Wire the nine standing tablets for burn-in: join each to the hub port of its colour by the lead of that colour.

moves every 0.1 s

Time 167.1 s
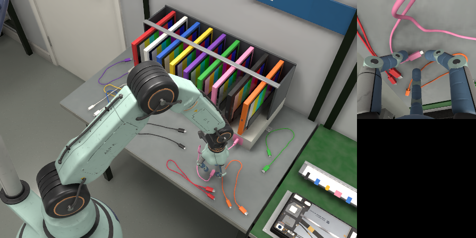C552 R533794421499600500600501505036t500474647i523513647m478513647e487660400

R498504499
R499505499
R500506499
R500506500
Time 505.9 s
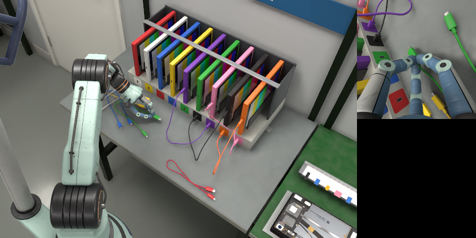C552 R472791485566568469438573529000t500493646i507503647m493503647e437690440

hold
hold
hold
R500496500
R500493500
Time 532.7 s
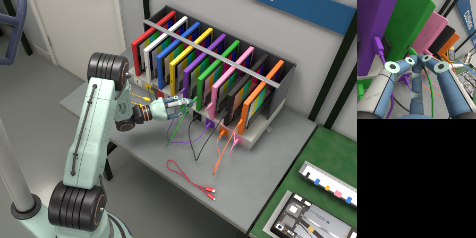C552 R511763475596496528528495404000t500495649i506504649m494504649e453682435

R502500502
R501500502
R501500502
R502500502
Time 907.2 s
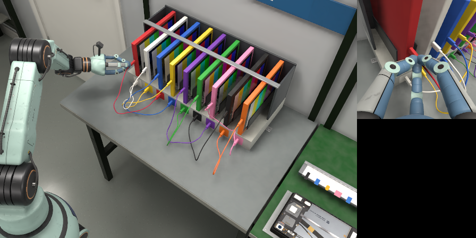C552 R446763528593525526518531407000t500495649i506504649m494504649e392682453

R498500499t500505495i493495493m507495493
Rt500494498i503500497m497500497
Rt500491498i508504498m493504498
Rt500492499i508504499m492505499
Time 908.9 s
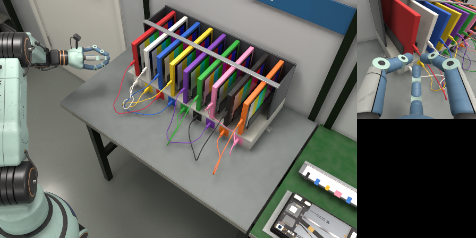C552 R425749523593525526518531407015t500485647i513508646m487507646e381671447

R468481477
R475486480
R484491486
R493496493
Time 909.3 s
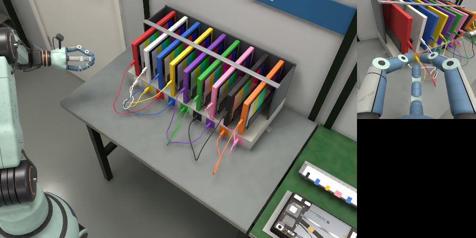C552 R414742514593525527518531407015t500485647i513508646m487507646e376663441

hold
hold
R505501501502500502500t500501500i500499500m501500500
R511502501505499505500t500503499i497498499m504498499
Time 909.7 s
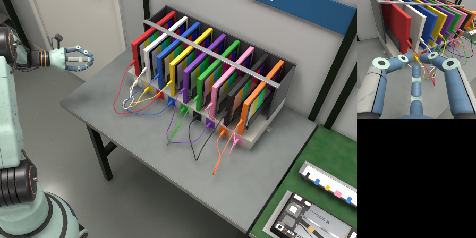C552 R415742514593526527518532407015t500485647i513508646m487507646e376663441

R519503500509498508500t500501500i501500500m500501500
R524504500511497511500i500500501m500500501
R526504500512497512500m499501501
R525504499511497512500
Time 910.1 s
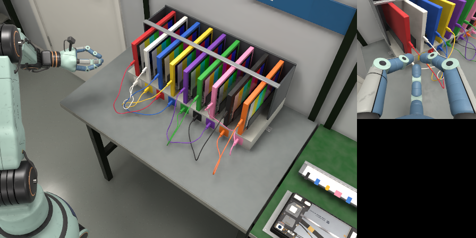C552 R424744514587535534515548414013t500486646i513508647m487508647e384657437

R526504499511497513500
R526503499511498513500
R526503499512498513500
R525503499511498514500
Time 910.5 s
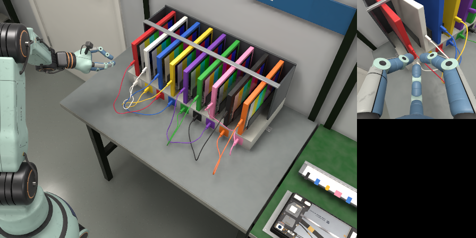C552 R435746514578544544507564424013t500486646i513508647m487508647e392652431

R526503498511498514500
R526502498511498514500
R525502498510498514500
R525501498509499515500
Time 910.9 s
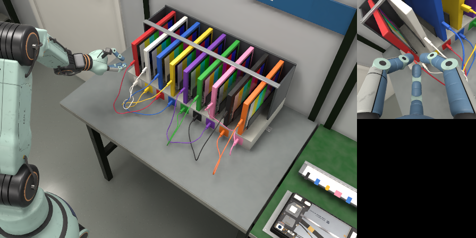C552 R446747514567552553493576435013t500486646i513508647m487508647e400647426

R525503497508499515500
R525505497507500515500
R520506497505500512500
R514508499503500508500
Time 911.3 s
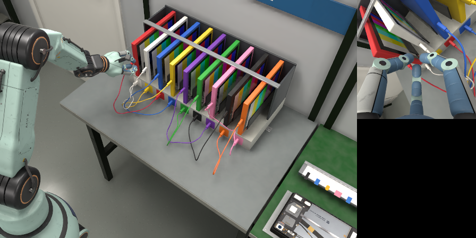C552 R455750513555559559477579443013t500486646i513508647m487508647e408646421

R512513502501500505500
R512517505
R510516504
R506510503
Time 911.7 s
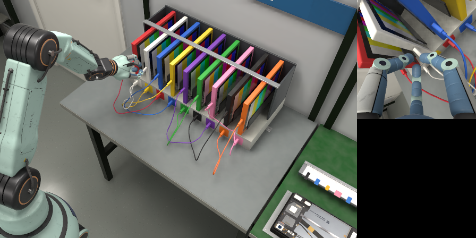C552 R460756514552561560473578444013t500486646i513508647m487508647e411650425

R502505501
hold
R500500500
hold
R500501500t500501500i499499499m501499499
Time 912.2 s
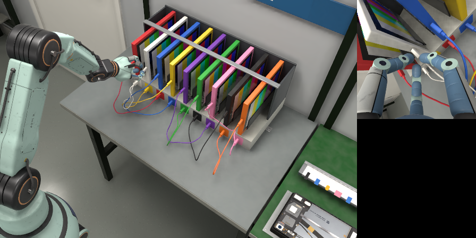C552 R461757514552561560473578444013t500486646i513508647m487508647e412651426

R501505500500499500500t500503498i495497497m505497497
R502509501500498500500t500502500i497498500m502498500
R503509502t500502499i496498499m503498499
R503506503t500504498i494497497m506497497
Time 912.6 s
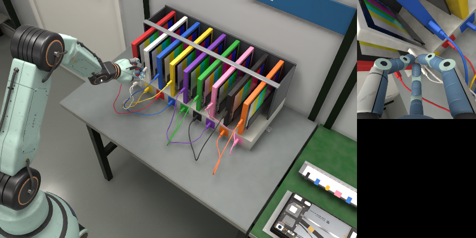C552 R462761515551561560474578443006t500489646i509505646m491505646e413652427

R502503502t500499501i501500501m499501501
R502502502t500501500i498499499m502499499
Rt500503499i495497498m505497498
Rt500500501i502501501m498501501
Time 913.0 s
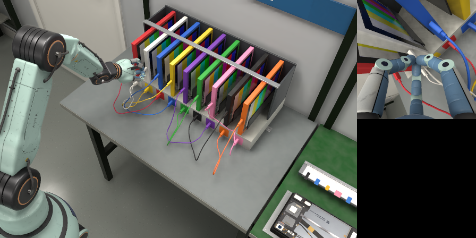C552 R462761516551561561474578443000t500491645i507503645m493504644e414653428

hold
Rm497502502
Rt500504500i497499501m502499501
Rt500505500
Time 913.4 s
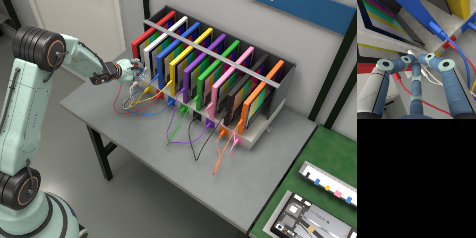C552 R462761516551561561474578443003t500491647i508505647m491505647e414653428

Rt500505500i496498500m504498500
Rt500505500i495497500m505497500
Rt500506499i494496499
Rt500507499m506496499
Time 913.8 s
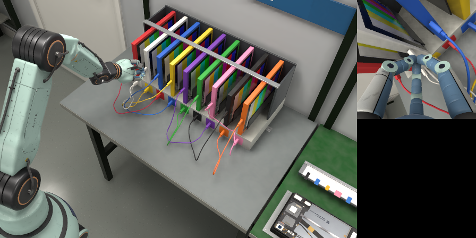C552 R462761515551561561474578443000t500494648i506504649m493504649e414653428

Rt500505498
Rt500507496i491494495m508495495
Rt500510495i488492493m512493493
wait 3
Rt500508496i491494495m509494495
R501500501
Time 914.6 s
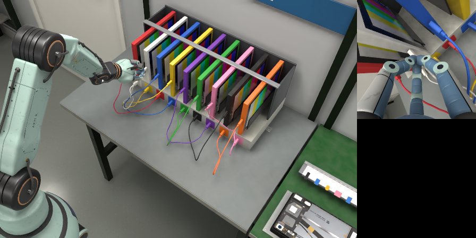C552 R462761515551561561474578443000t500495648i505503648m494505649e414653428

R501499502
R501499503m510494494
Rt500507496i489493493m511494494
R501500503
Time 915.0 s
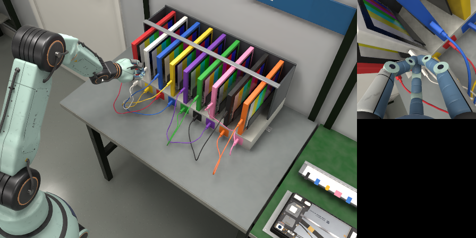C552 R462761516551561560474578443000t500497647i506505649m494504648e414653428

R502500503
R502500503
R503500504
hold
R503500504
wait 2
R502501502
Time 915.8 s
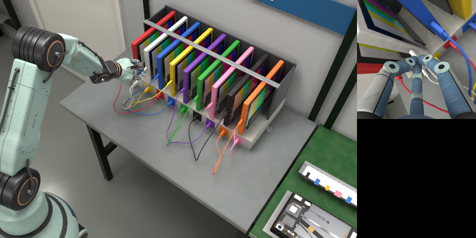C552 R462761516551561560474578443000t500497647i506506649m495504648e414654428

R501501500
R500501499
R499501498
R499500498
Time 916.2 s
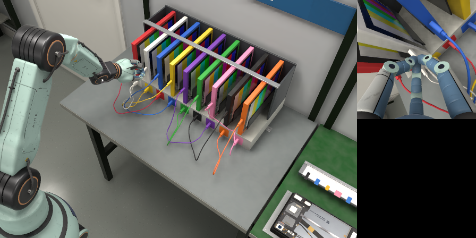C552 R462761515551561561474578443000t500496647i507505649m495503648e414653428

R498500498
hold
Rt500509496i487491492m511494493
Rt500510495i485491491m513493492
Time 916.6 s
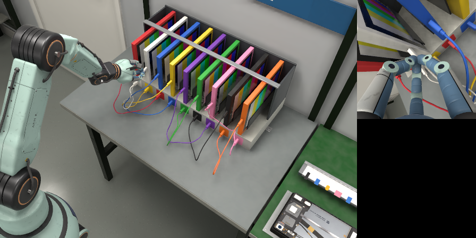C552 R461761515551561561474578443000t500495648i506505649m494504649e413653428

Rt500511494i484490490m514492491
Rt500512494i484489490m515490490
Rm515490490
Rt500512494
Ri484489489
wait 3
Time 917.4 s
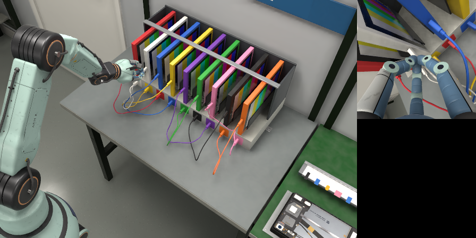C552 R461761515551561561474578443000t500495648i505505649m494504649e413653428

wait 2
R501500501
R502500503
R503499504
R503500504
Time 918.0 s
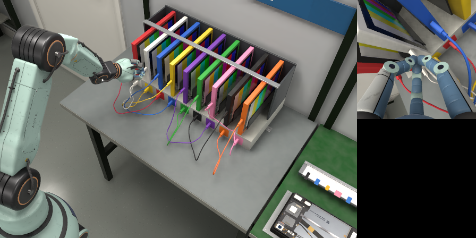C552 R462761516551561560474578443000t500495648i505505649m494505649e414653428

R503500504t500509495i488491492m512492492
R504500505t500507496i489492493m511493493
R504500506
R505500506t500506497
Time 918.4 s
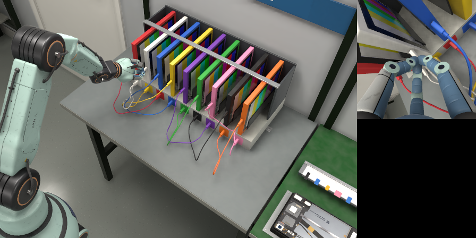C552 R462761516551561560474578443000t500498647i506507649m495505648e414654428

hold
R506501506m510492494
hold
hold
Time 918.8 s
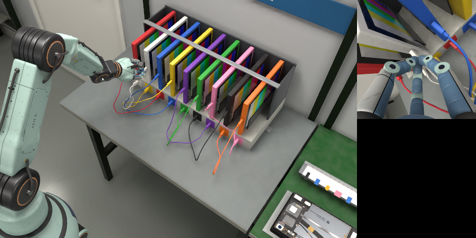C552 R462761516551562560474578443000t500498647i506507649m495505648e414654428

R503501503
R501502500
R500502499
R498501497
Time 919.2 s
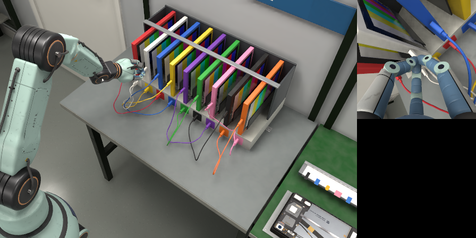C552 R462761516551561560474578443000t500497647i506505649m494503648e414653428

R497501496
R497501496
Rt500508496i486491491m513493492
Rt500509495i485490490m514492491
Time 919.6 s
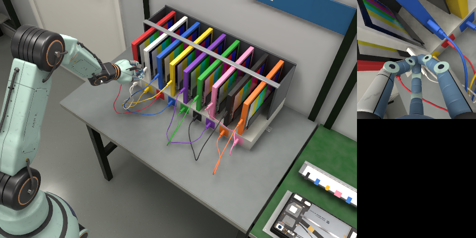C552 R461761514551561561474578443000t500496647i506505649m493504649e413653428

Rt500510494i484489489m515491490
Rt500511494i483489489m516491490
hold
hold
Rm516490490
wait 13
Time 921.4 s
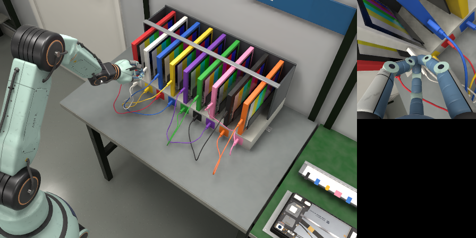C552 R461761514551561561474578443000t500496647i506505649m493504649e413653428

hold
hold
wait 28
Rt500507496i488492491m512493492
R500499500t500492499i502500496m498500496
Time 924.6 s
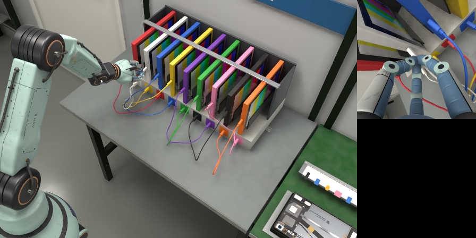C552 R461761514551561561474578443000t500496647i506505649m493504649e413653428

Rt500477501i516508498m485508498
Rt500474501i520510498m481511498
Rt500482500
R500500500
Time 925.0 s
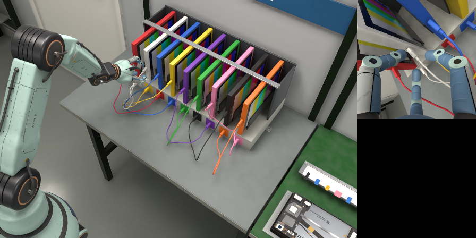C552 R461761514551561561474578443040t500471647i524514646m476514646e413653427

Rt500498499
Ri501501500
R500499500
R499497499
R497491497
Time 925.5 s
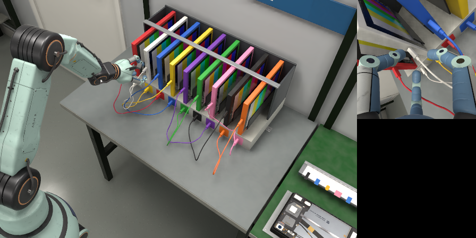C552 R461760514551561561474578443044t500470647i526515646m474515646e413652427

R494485495
R488479491
R481475487
R474473482
